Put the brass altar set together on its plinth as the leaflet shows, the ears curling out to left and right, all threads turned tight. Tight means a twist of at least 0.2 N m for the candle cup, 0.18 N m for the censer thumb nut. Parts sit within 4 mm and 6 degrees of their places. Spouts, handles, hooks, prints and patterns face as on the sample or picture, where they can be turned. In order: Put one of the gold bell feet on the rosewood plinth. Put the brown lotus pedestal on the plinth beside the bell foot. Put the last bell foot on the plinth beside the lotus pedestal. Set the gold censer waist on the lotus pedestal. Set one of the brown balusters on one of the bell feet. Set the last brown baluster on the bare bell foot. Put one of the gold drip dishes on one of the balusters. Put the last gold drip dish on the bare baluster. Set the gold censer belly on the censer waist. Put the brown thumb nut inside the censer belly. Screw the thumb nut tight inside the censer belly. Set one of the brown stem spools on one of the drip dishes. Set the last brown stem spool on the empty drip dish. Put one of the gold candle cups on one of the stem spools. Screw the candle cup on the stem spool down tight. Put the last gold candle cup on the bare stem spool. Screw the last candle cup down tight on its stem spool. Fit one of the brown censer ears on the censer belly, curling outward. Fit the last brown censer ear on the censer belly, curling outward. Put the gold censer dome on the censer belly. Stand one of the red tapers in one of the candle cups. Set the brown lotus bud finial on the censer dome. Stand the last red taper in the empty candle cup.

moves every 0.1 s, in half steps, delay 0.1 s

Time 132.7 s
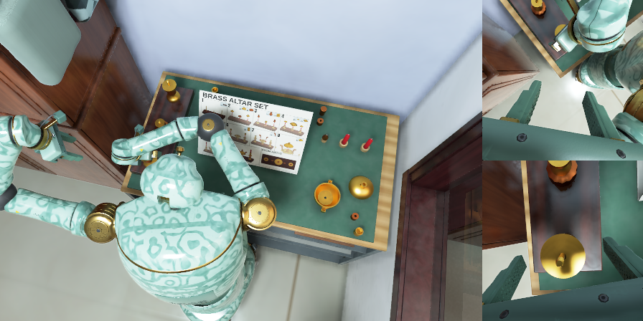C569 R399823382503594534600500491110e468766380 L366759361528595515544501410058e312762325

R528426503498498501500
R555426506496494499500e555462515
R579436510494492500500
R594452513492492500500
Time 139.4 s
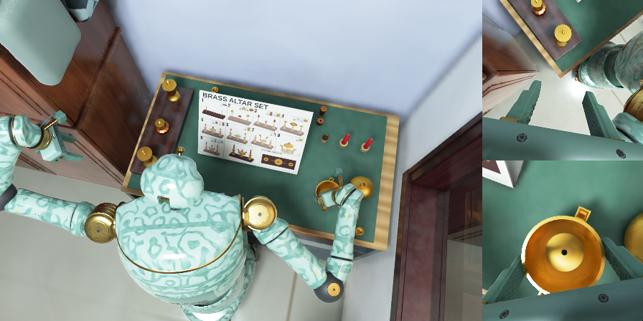C569 R574841345488594533594500534100e558801258 L366759360528595515544501410058e312762325

R484406535498494499500e547464539
R476408550498492501500e556464556
R468416558500492500500e555470570
R458424562499490498500e554470579
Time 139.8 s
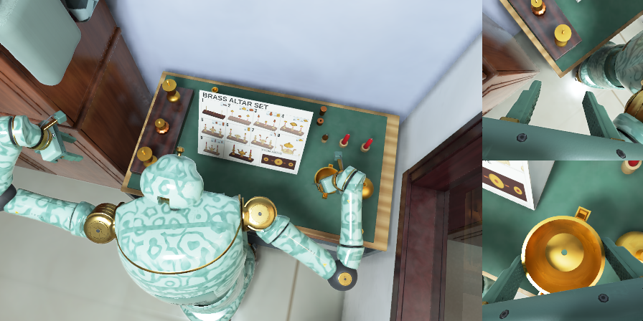C569 R570821353487594531592500539100e568793266 L366759360528595515544501410058e311761325

R448430563498490499500e552470588
R441434559500492500500
R434440556500492500500
R425446553500492500500
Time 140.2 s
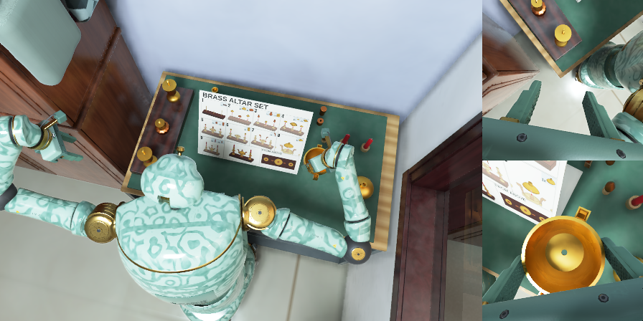C569 R558806367486595528590500545100e579787285 L366759361528595515544501410058e312762326

R417450548500494500500
R415456545500494500500
R410462542500494500500
R407470541
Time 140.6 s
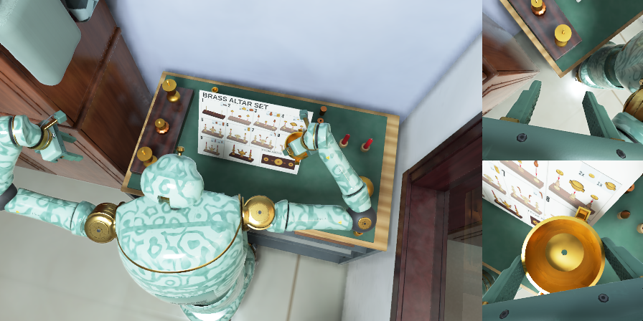C569 R540796377485595527587500549100e584781308 L366759361528595515544501410058e312762326

R404474537
R401478534501498502500e477468609
R399482532e469462605
R398486529502498501500
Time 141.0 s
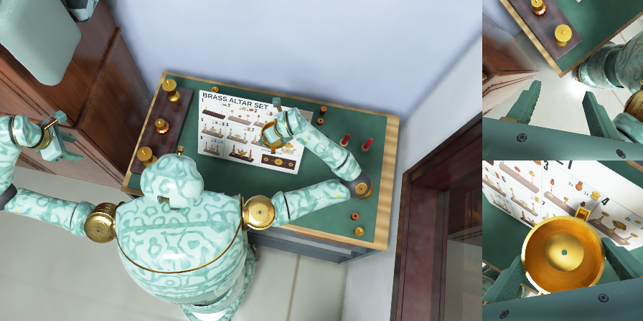C569 R516791386485595526586500550100e579772339 L366759361528595515544501410058e311761325

R397492527
R397496525
R396498521
R395500519502502501500
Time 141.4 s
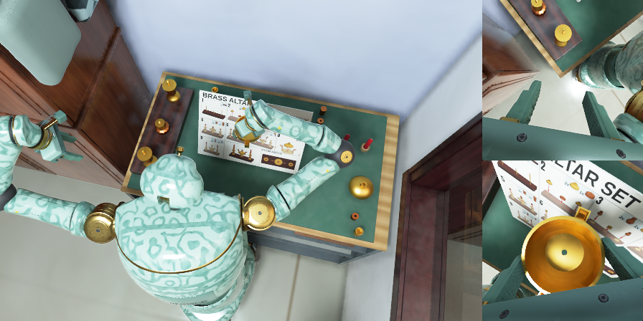C569 R496791391485595526586500551100e570768356 L366759361528595515544501410058e311761325

R395504519
R395508519502502501500
R397508516502502501500
R397512516502504501500
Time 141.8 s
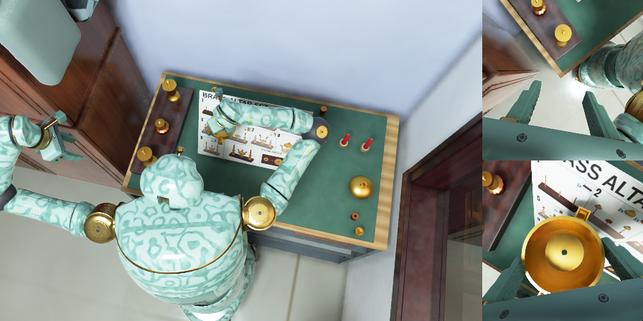C569 R473792395485595527587500549100e552765374 L366759361528595515544501410058e311761325

R397514518502504501500
R398518522502504501500
R399520524
R401526526502504501500
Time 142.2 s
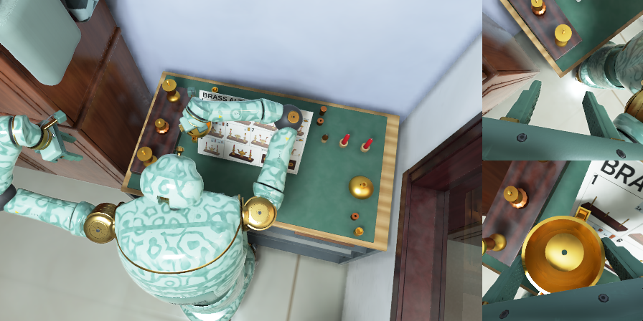C569 R450796399485595528588500547100e531764385 L366759361528595515544501410058e311761325

R404530529502504501500
R408534536502506501500
R412538542504506501500
R417544546504506501500
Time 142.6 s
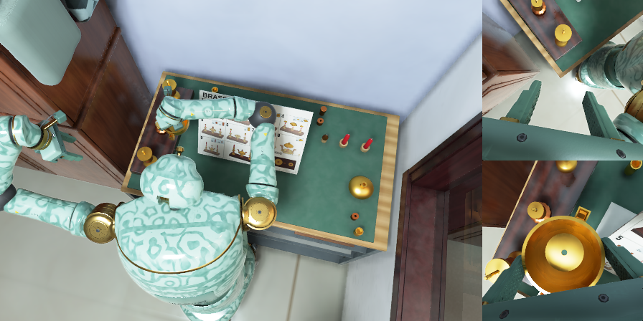C569 R429804405486595529590500543100e510766390 L366759361528595515544501410058e311761325

R424546551502506501500
R437546551502504501500
R449542548504504501500
R464532538504504501500
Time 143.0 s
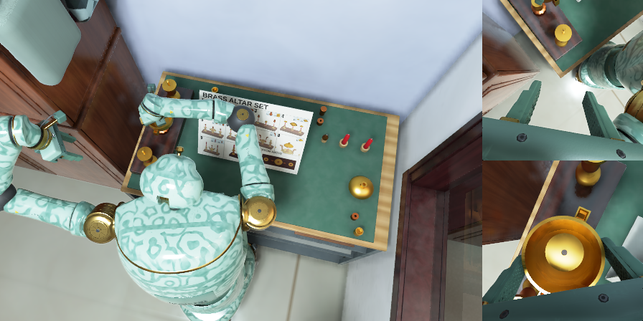C569 R413814415487595530592500540100e493772390 L366759361528595515544501410058e311761325

R478520528
R492508517
R502500508
hold
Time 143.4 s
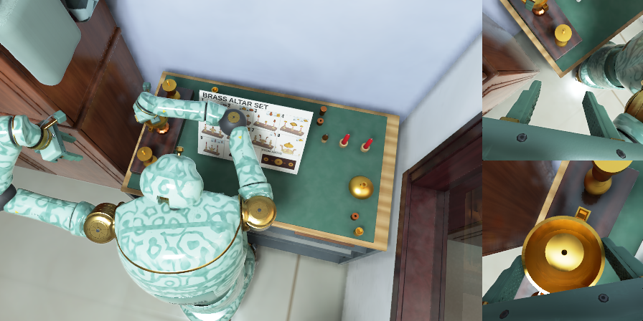C569 R408819419487594531592500539100e486775388 L366759361528595515544501410058e311761325

hold
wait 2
R502498499
R501502498
R501506498
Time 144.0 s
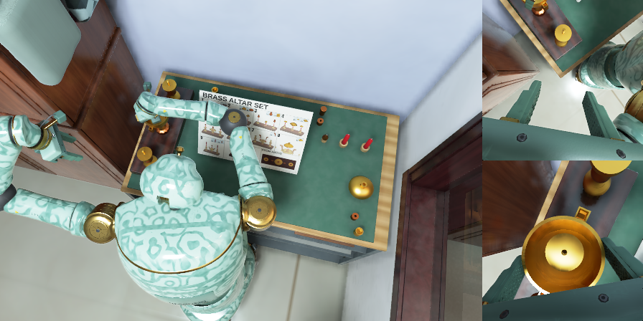C569 R408819420487594532592500539100e487775389 L366759361528595515544501410058e311761325

R501508498
R501508498
R501506498
R502506499
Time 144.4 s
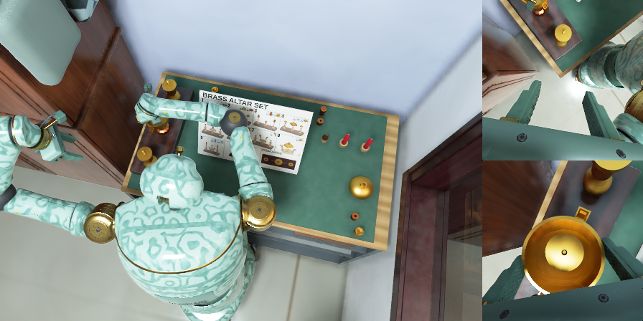C569 R409821420487594532592500539100e487777389 L366759361528595515544501410058e311761325

R502506499
R499506498
R499506498
R499508498
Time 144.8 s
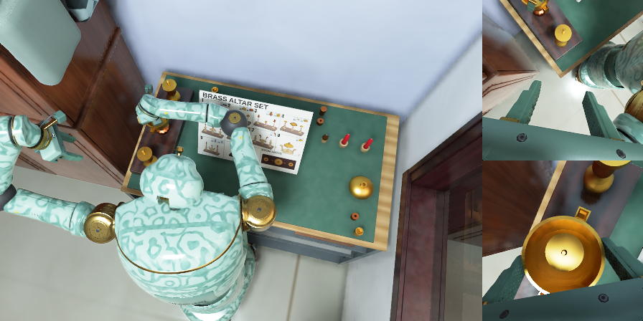C569 R409823420487594532592500539100e487778389 L366759361528595515544501410058e311761325

R501508498
R501506498
R501506498
hold
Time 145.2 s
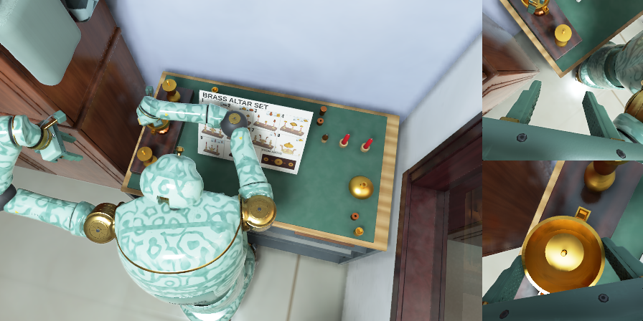C569 R409826420487594532592500539100e487779389 L366759361528595515544501410058e311761325

R501504498500500500500
hold
hold
R500496500
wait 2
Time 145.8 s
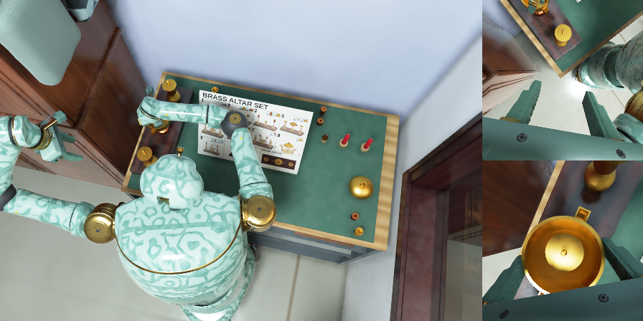C569 R409826420487594532592500539100e487780389 L366759361528595515544501410058e311761325

hold
R501500498500500500510
hold
hold
hold
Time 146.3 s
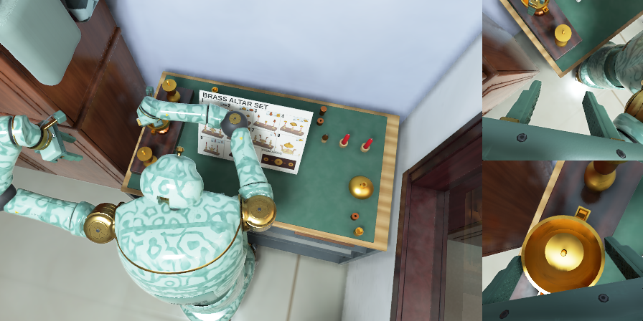C569 R409826420487594532592500539110e487780389 L366759361528595515544501410058e311761325

R500484500
R502466499
R507440496
R518420491
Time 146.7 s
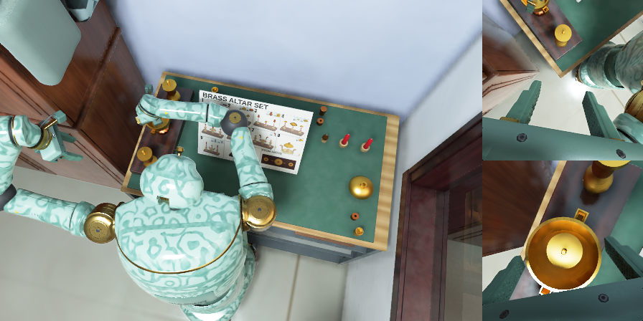C569 R409819420487594532592500539110e488775389 L366759361528595515544501410058e311761325

R543416481
R566422475
R582432473
R590438473498500499500
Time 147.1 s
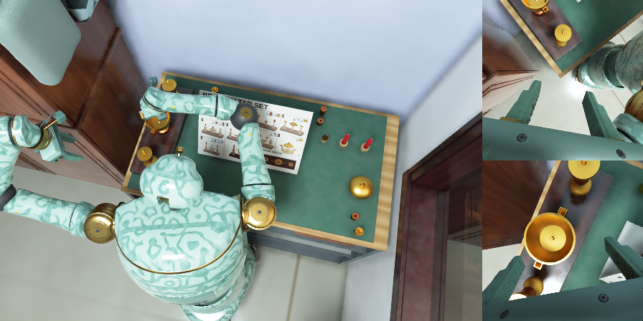C569 R419804416486594532592500539110e496766389 L366759361528595515544501410058e311761325

R595444475
R598446479498498499500
R601450484e589482483
R603454492
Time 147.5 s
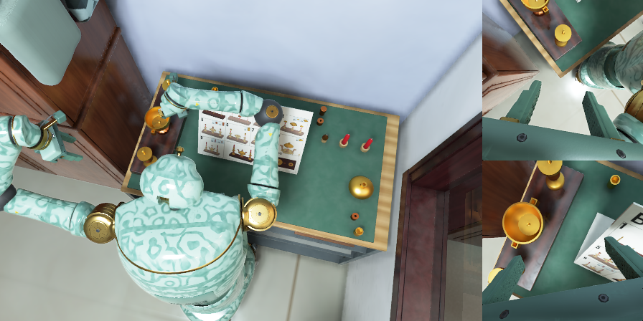C569 R443790410486594531592500540110e520758386 L366759361528595515544501410058e311761325

R605460500498500499500
R605464506
R607470514498498499500
R608474519
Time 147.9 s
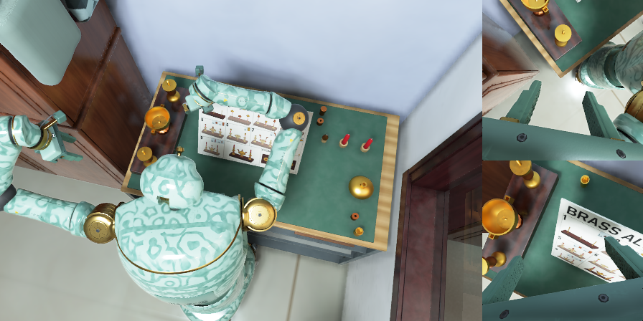C569 R465782412486594530591501541110e539756379 L366759361528595515544501410058e311761325

R608480526
R606484528499500498500
R606488533
R606492534
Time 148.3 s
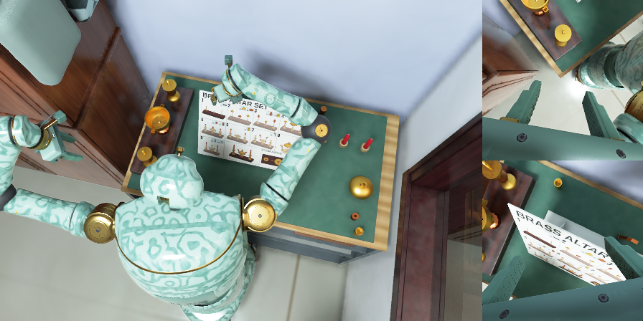C569 R485779417486594530591501541110e551757372 L366759361528595515544501410058e311761325

R605498537
R603504537500498500500
R603510537
R602518535
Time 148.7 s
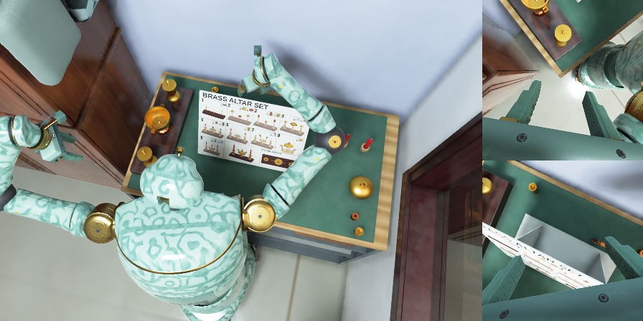C569 R508779426485594529591501542110e561759364 L366759361528595515544501410058e311761325

R602526534501500498500
R599534532
R596542529499498498500
R593550523
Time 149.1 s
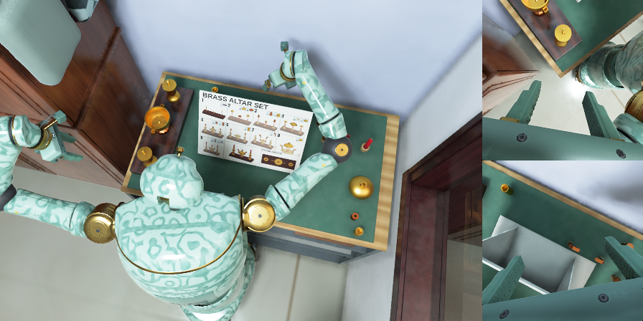C569 R533787434485595529590500543110e568764357 L366759361528595515544501410058e311761325

R589560518
R586566515500498500500
R582572512
R577576509499498498500
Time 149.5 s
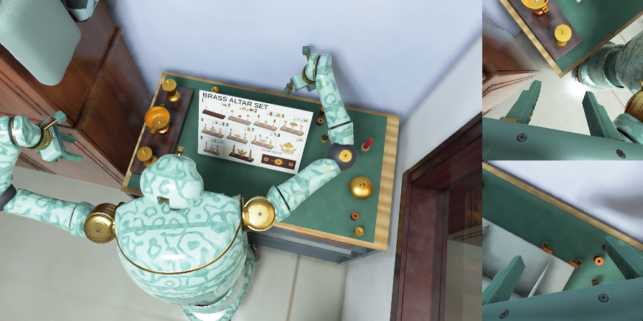C569 R550799437485595528590501545110e571769354 L366759361528595515544501410058e311761325

R571580504
R569584503499498498500
R566588499
R562588498499498498500
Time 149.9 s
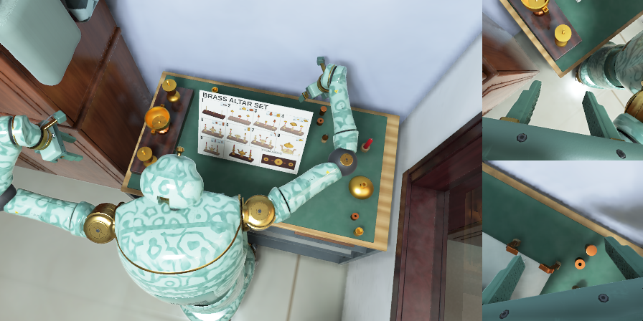C569 R565817439485595527589500546110e574776352 L366759361528595515544501410058e311761325

R555584498499496498500
R547574498
R534556497
R522536496
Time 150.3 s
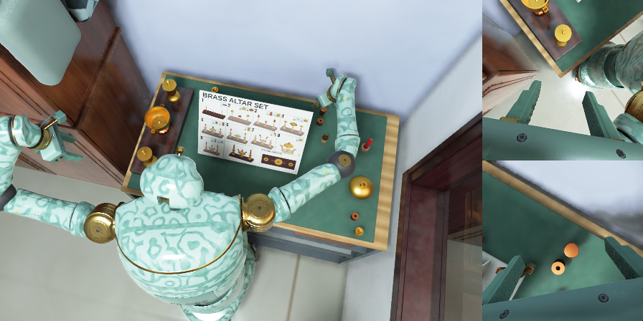C569 R577835438485595527588500548110e574782352 L366759361528595515544501410058e311761325

R512516497
hold
hold
hold
R500500500500500500460
